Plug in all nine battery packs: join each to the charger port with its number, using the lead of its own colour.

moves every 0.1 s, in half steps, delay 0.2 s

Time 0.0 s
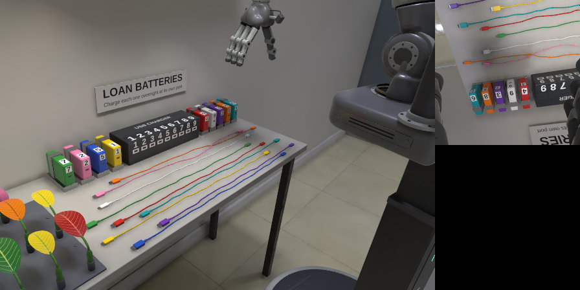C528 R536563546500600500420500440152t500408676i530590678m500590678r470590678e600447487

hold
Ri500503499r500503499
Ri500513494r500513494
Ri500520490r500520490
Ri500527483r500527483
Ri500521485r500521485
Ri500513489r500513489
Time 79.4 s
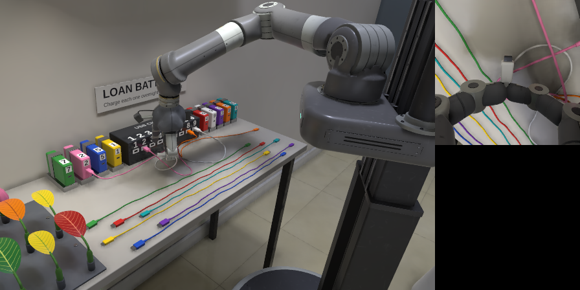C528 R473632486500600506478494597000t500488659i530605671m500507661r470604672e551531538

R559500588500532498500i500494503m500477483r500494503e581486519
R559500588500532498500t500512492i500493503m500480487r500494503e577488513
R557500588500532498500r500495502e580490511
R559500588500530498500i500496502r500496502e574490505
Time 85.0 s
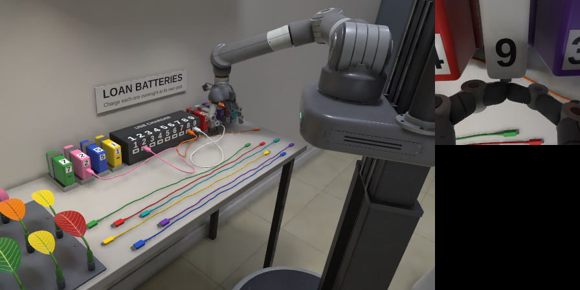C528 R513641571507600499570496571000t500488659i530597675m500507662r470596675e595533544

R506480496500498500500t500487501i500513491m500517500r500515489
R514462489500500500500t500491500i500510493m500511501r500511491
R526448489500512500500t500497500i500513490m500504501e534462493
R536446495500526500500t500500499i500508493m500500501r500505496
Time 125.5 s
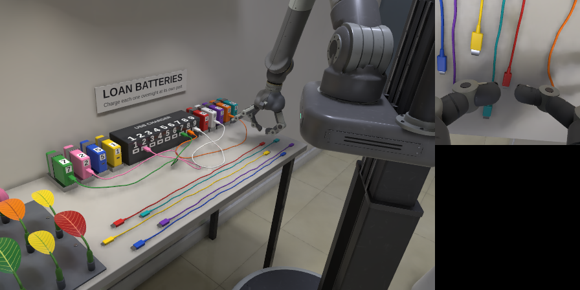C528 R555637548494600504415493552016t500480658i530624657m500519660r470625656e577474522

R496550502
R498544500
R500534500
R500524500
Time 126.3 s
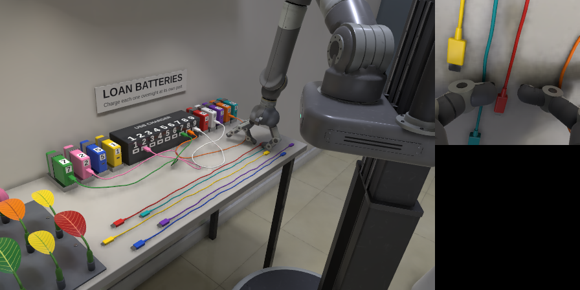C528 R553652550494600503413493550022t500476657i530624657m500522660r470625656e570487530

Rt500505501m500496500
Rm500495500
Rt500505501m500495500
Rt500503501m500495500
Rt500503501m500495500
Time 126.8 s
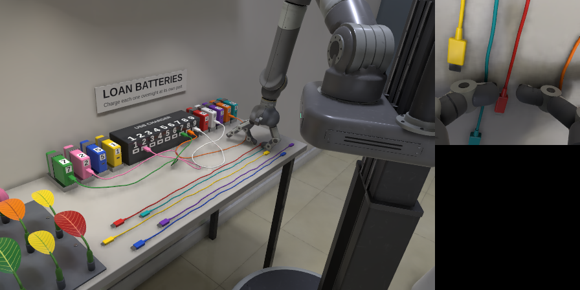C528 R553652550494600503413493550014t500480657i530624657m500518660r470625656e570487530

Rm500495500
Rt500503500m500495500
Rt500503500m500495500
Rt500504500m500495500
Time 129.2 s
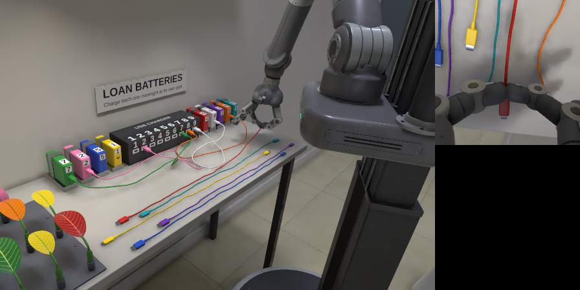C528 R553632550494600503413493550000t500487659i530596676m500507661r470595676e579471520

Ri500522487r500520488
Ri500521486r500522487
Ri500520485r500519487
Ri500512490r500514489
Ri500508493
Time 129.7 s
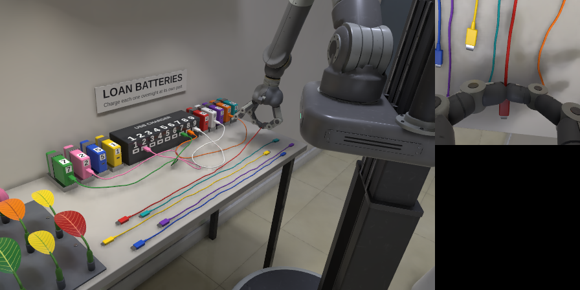C528 R553632550494600503413493550000t500487659i530616664m500507661r470615665e579471520

hold
hold
hold
R494500498500492500500
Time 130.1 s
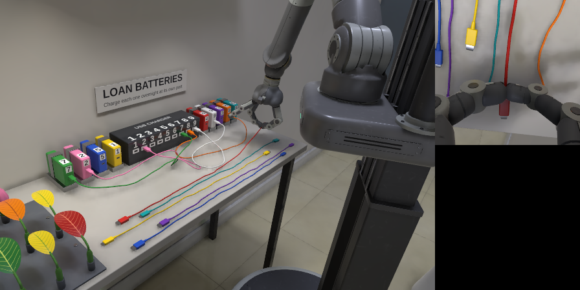C528 R553632550494600503413493550000t500487659i530626655m500507661r470625656e579471520

R486500499498480500500
R478500499498470500500e516510509
R472500497498464500500
R468500497498458502500
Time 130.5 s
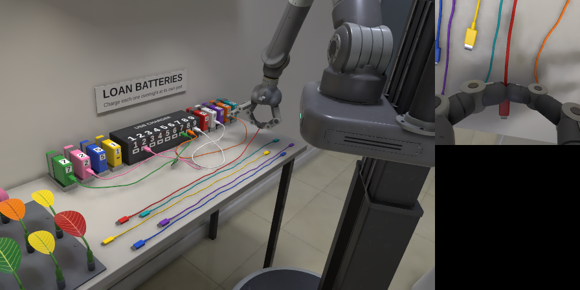C528 R550632550493600502408493537000t500487659i530626655m500507661r470626656e581472521

R464500495498456502500
R466500495498454500500
R464500497498454500500
R464500497498456502500
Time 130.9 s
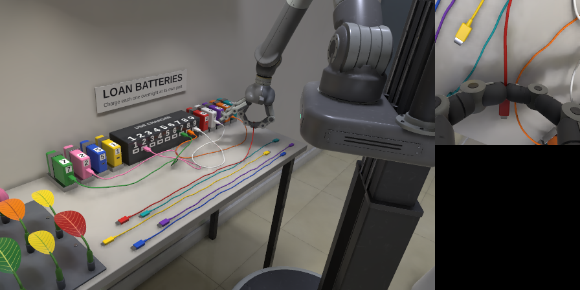C528 R543632549493600498400493505000t500487659i530626655m500507661r470626656e583475523

R466500495498456502500
R468500495498454500500
R466500497500454500500
R466500497498456500500e501522516
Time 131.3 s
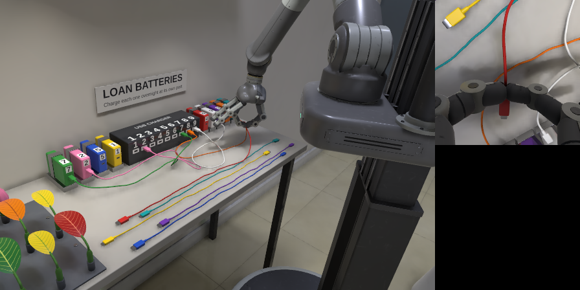C528 R535632548494600494405493470000t500487659i530626655m500507661r470626656e584479526

R466500495498456498500e501524516
R466502497500456498500
R462504499500456500500
R452512512498462500500
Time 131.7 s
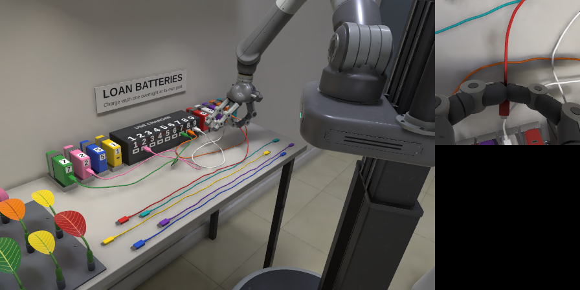C528 R527632547498600492421493440000t500487659i530626655m500507661r470626656e583484530

R447522524498472500500
R447532532500484500500
R451532536502494500500
R461526532
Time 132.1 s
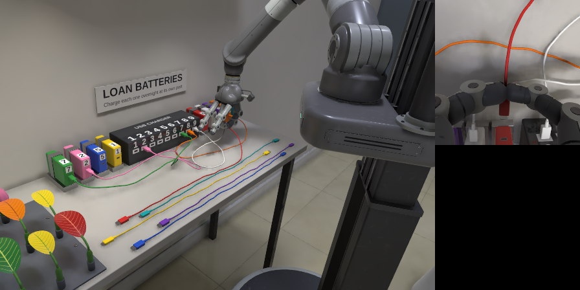C528 R518636551500599490436492424000t500487659i530626655m500507661r470626656e580491533

R471520523500500500500e484536513
R486512513
hold
hold
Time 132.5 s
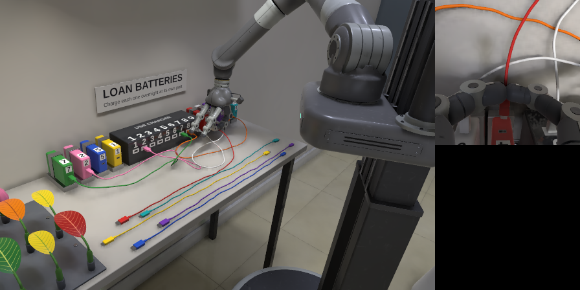C528 R510642557500599490437492423000t500487659i530626655m500507661r470626656e573502538

hold
R498500502504498498500
R496500504508498496500
R492498502508500494500
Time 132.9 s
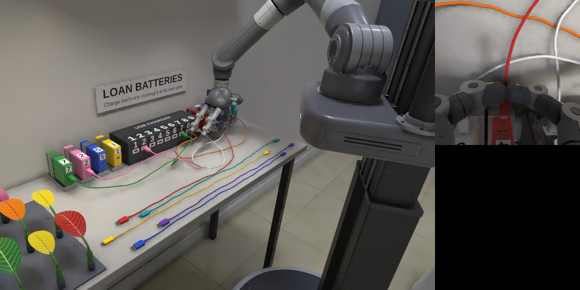C528 R510642557501600491437494422000t500487659i530626655m500507661r470626656e573501537

R494498504508500494500
R494500504508500494500
R494500504508500494500
R494500504508500494500
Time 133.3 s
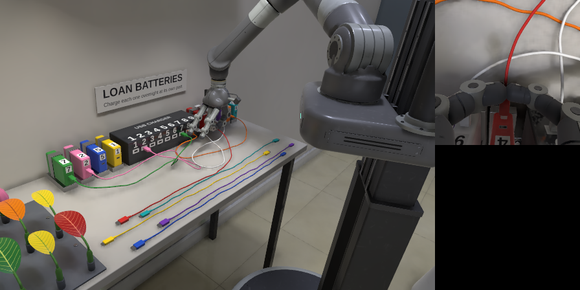C528 R509641558505600497437501422000t500487659i530626655m500507661r470626656e567499535

R492502504508500494500r500501499
R488504504
R486504505r500499501
R486504505r500498502
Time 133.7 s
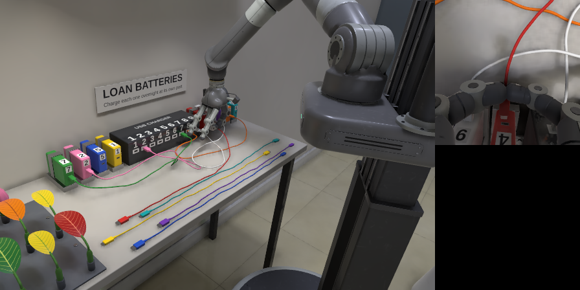C528 R509641559507600501439505421000t500487659i530626655m500507661r470627655e564498534

R486504505
R484504505504502496500
R484504505504500496500
R482502505504496496500
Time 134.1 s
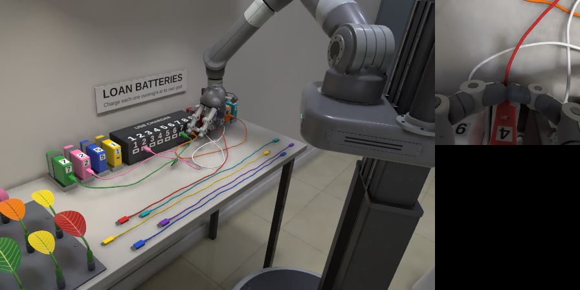C528 R507641561507600500439504421000t500487659i530626655m500507661r470626655e564499535

R478500507504494494500
R476500507504494494500
hold
hold
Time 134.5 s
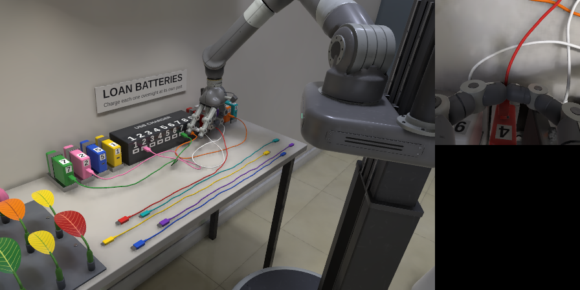C528 R507641561508600500440504420000t500488659i530626655m500507662r470626656e563500535

hold
hold
hold
R486502501506498496500
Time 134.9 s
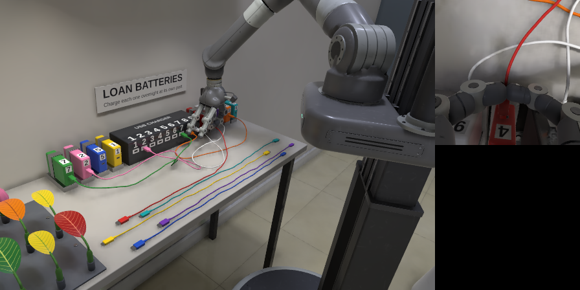C528 R507641561507600500440504420000t500488659i530626655m500507662r470626656e563500535

R494504494506500496500r500501499
R504506488504502496500
R511508482r500502498
R517510477502502494500r500503497
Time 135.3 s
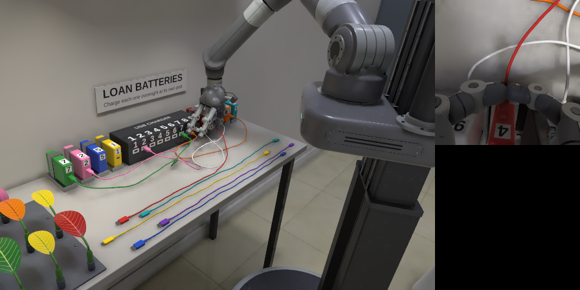C528 R507641560506600501439504421000t500488659i530626655m500507661r470625656e563498534

R517510477502502494500r500503497
R511508484r500503497
hold
Rr500498502
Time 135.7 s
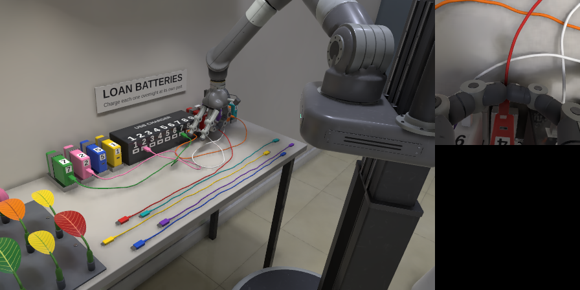C528 R510642557507600500437505422000t500488659i530626655m500507661r470628653e563497534

Rr500495505
R498502502502500498500r500492508
R490502506500500500500r500489510
R482502513496502502500r500488511
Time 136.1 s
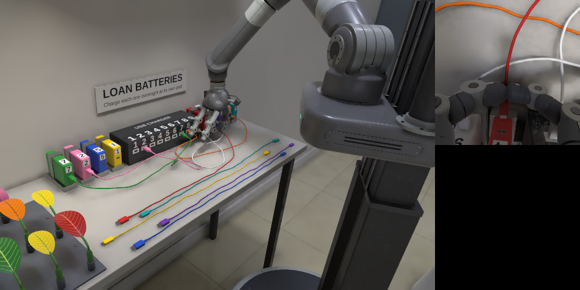C528 R510642557508600501438506422000t500488659i530626655m500507661r470628654e563497533

R482502513r500495504
R485500515r500506494
R483500515r500508492e494512504
R481500515e492512504
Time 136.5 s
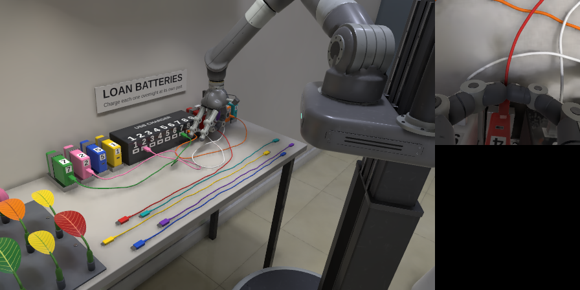C528 R508642558507600498440503420000t500488659i530626655m500507661r470621660e564499535

R477498515502510500500r500508492e486508501
R473496515502510500500r500510491e484506499
R471496515500510502500r500509492e484506499
R469496515500512502500e482506497
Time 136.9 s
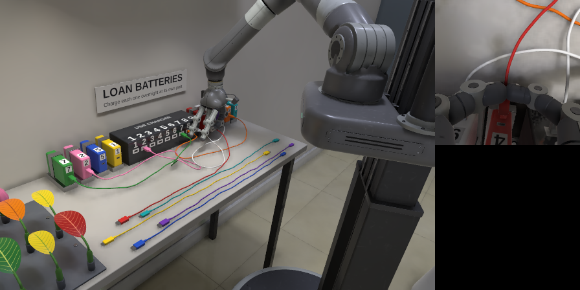C528 R507642560508600499445503416000t500488659i530626655m500507661r470623657e565501536

R470494511502516500500e484504497
Re486500497
hold
hold
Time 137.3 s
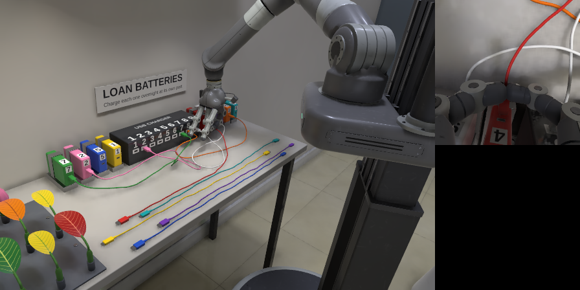C528 R507642561508600499448504415000t500488659i530626655m500507662r470626656e564502536

R478496505
R486496499502520502500
R492496494500522502500
R498496492500522500500
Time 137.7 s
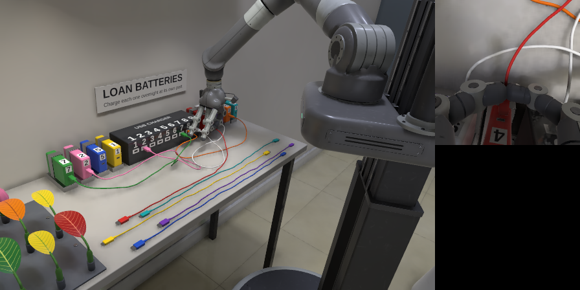C528 R507642560507600500447504415000t500488659i530626655m500507662r470625657e565501536

R502496490
R506496490500516500500r500504496
R510498488500514500500r500505495
R512498488r500505495
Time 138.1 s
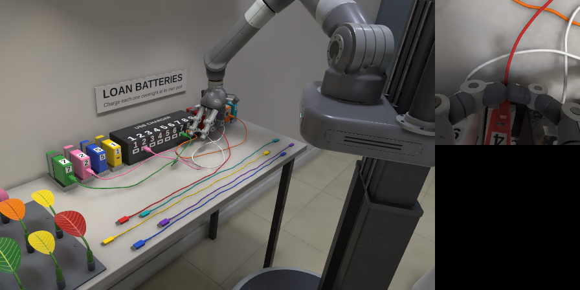C528 R508642558507600500441504419000t500488659i530626655m500507662r470625657e565499535

R510498492498506500500r500505495
R504498496498504500500
Rr500503497
R500500500
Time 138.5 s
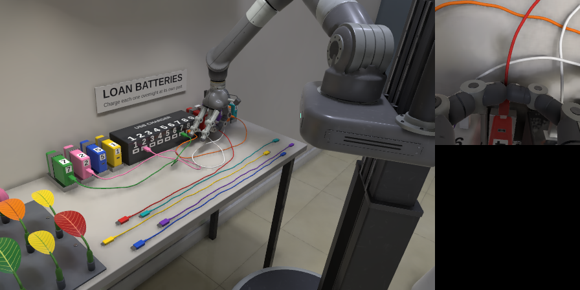C528 R510642557507600499437503422000t500488659i530626655m500507662r470629653e565497534

R500500502
R492500508496500504500
R485500515492500506500
R485500515r500496504
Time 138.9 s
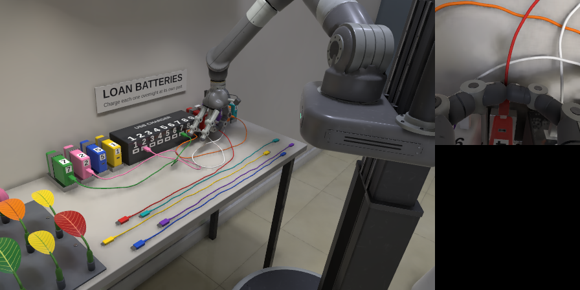C528 R509642557506600498437502422000t500488659i530626655m500507662r470629652e566498535

R486500511r500497503
R488500506r500497503
R490498506r500501499
R490500506r500503496
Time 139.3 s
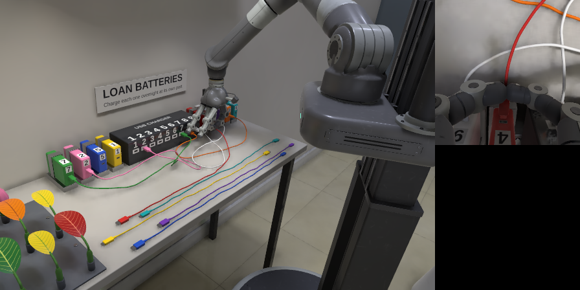C528 R507642560504600495437499422000t500488659i530626655m500507662r470626655e567501536

R488500506500498500500
R486496509502494500500
R484496513502492500500
R484498511
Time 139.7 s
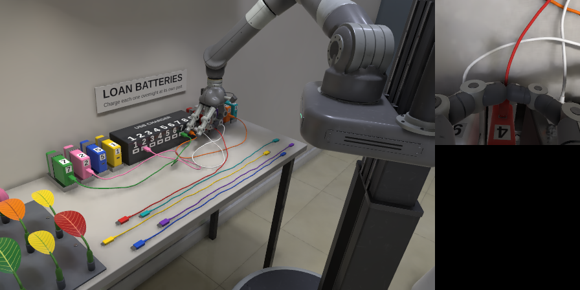C528 R505641561504600495439499421000t500488659i530626655m500506662r470625656e566502537

hold
hold
R486498509502496500500
R486498509502492500500
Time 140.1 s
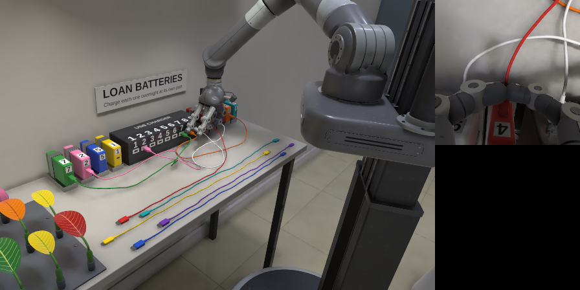C528 R505641561504600495441499420000t500487659i530626655m500506662r470625657e566503537

hold
R484498509
hold
hold
R490498504500500502500
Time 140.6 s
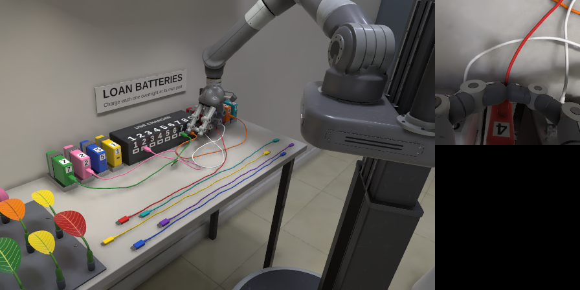C528 R505641561505600495443499418000t500487659i530626655m500507662r470624657e566503537

R494498500500502502500
R498498498502504500500r500505495
R500498496r500507493
R500500494500502500500
R502500496
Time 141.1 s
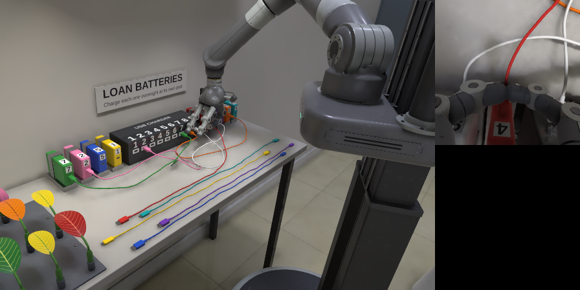C528 R505641561504600496441499420000t500487659i530626655m500506662r470625657e566502536

Rr500504496
hold
Rt500506496i500499502m500481485r500499501
R500500498t500492499m500513498r500497503
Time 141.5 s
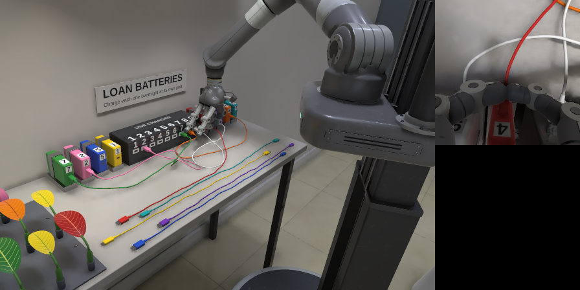C528 R505641561504600496440499420000t500487659i530626655m500506662r470629652e566502536

R498500500t500491499m500516497r500496504
Rt500491498m500517498r500495505
R502496500t500496500m500506501r500495505
R508480496t500499500m500499501r500496504
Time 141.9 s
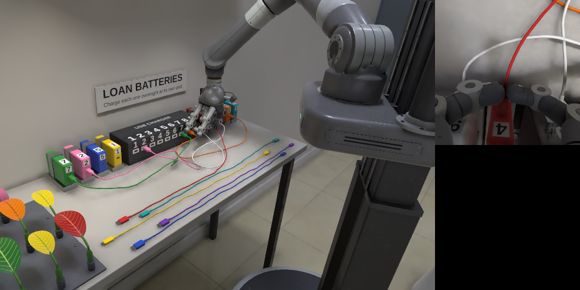C528 R505641561504600495440499420012t500481658i530625657m500517659r470628654e566502536

R516462489t500501501r500498501
R531450485500512500500m500497501e531452485
R549448484500528500500t500501500r500502498e541444480
R564466492500544502500t500501500
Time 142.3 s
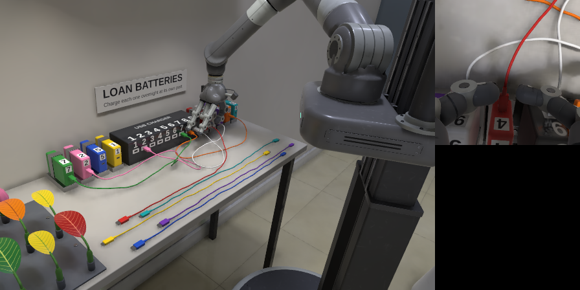C528 R506637560504600496440499420017t500479658i530625657m500519659r470623658e568498535

R568488497498556502500
R570500501498560502500r500505496
R570500503500560502500
R572500501500560502500r500502498
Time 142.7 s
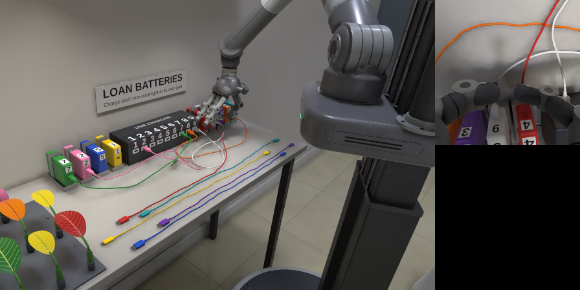C528 R521630558501600495415498447014t500480658i530625657m500517660r470622659e578485530

R572500501500562502500
R572500503502562502500e527474483
R570500501502560502500
R572500499502558502500
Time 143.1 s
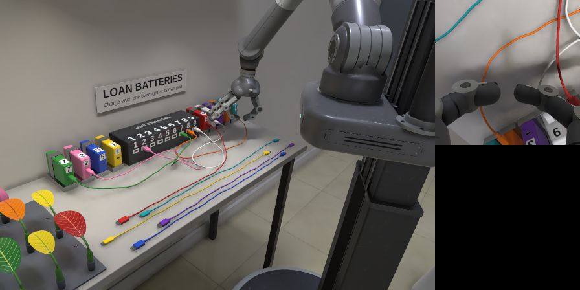C528 R537630559496600496400496492014t500480658i530625657m500517660r470625657e584478526

R572500501502560502500
R572500501502560500500
R572500501502558500500
R568506501502556500500
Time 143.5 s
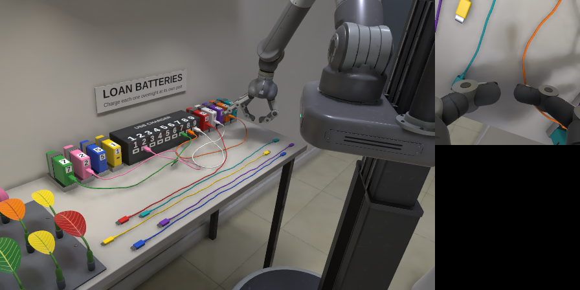C528 R553630559494600501408494538014t500480658i530625657m500517660r470625657e588473522

R562514502502552500500
R540526500502534498500
R520534499502516498500
R506524500
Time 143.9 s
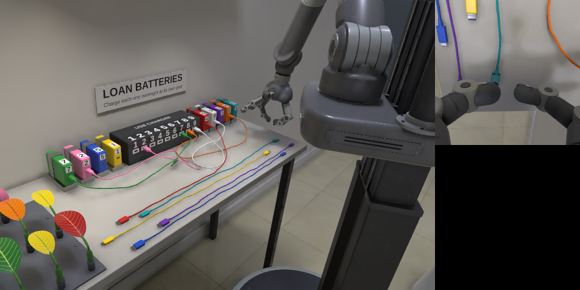C528 R567632560495600505430493571014t500480658i530625657m500517660r470625657e589473522

R502508500500502500500
R500500500
hold
hold
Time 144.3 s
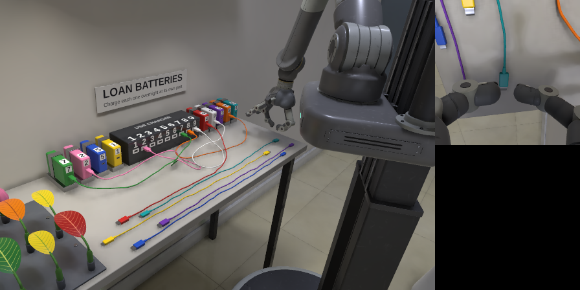C528 R568636559495600505434493575014t500480658i530625657m500517660r470625657e588475523

hold
R500514500t500496500m500504500
R500530500500498500500
R500544502
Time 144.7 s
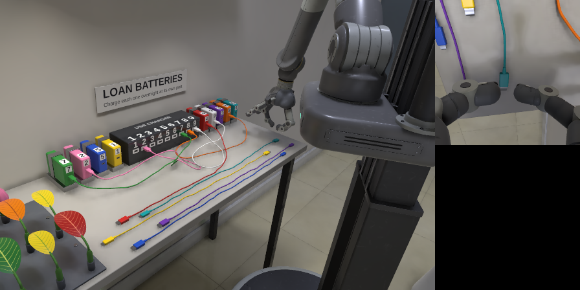C528 R568636560495600505434493575014t500480658i530625657m500517660r470625657e587476524

R502550502
R500548500
R500540500
R500532498
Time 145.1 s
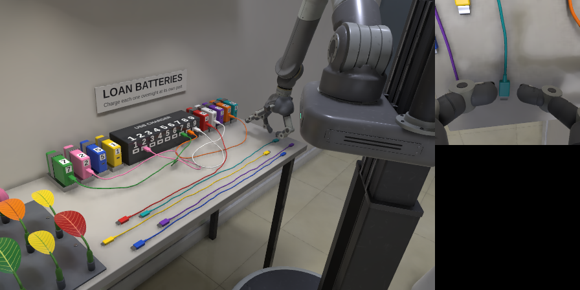C528 R568646560495600505433493574022t500476658i530625657m500521660r470625657e585484530

R500524498
R500512500
hold
hold
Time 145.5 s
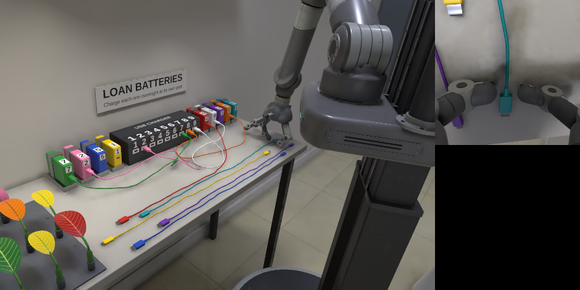C528 R568653560495600505433493574021t500476658i530625657m500521660r470625657e583488532

hold
Rt500503501m500498500
Rt500506501m500495500
Rt500506500m500495500
Rm500495500
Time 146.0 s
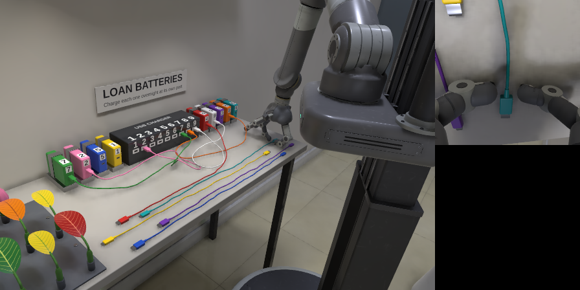C528 R568653560495600505433493574019t500478658i530625657m500520660r470625657e583488532

Rt500503500m500495500
Rt500503500m500495500
Rt500503500m500495500
Rt500504500m500495500
